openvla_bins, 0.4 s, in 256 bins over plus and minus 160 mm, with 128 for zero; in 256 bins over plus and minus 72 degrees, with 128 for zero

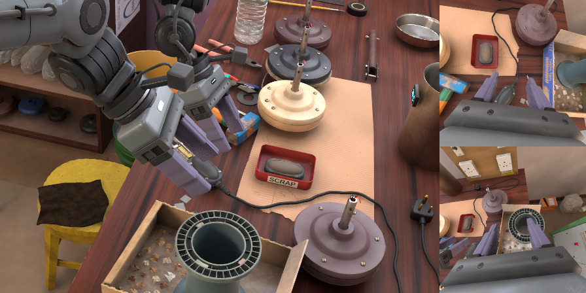R -24 29 741, 63 64 44, -14 65 -75, 60. L 16 -20 1010, 44 83 35, -38 53 -76, 60. Camera 782, 9 -74 -66

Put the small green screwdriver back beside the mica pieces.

128 128 128 128 128 128 162 133 118 151 127 147 125 162
